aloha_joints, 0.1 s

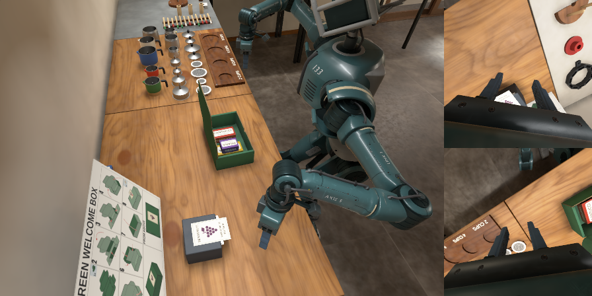R joints 115 61 -103 119 -76 92 -125, 384 -250 987, 0 -1 -100, -4 100 -1, 40. L joints 105 116 -88 117 80 -101 -22, 244 569 965, 9 19 -98, 34 92 21, 62. Torso joints 337. Base. Camera 296 939 1685, 12 -67 -73, -99 -15 -2
[1.828, 2.019, -1.537, 2.043, 1.396, -1.766, -0.377, 0.56, 2.008, 1.059, -1.797, 2.078, -1.319, 1.611, -2.179, 0.36, 0.337, 0.000, 0.000, 0.000]

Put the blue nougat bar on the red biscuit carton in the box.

[1.828, 2.019, -1.537, 2.043, 1.396, -1.765, -0.377, 0.57, 2.008, 1.057, -1.797, 2.077, -1.318, 1.612, -2.179, 0.36, 0.337, -0.013, 0.019, -0.121]
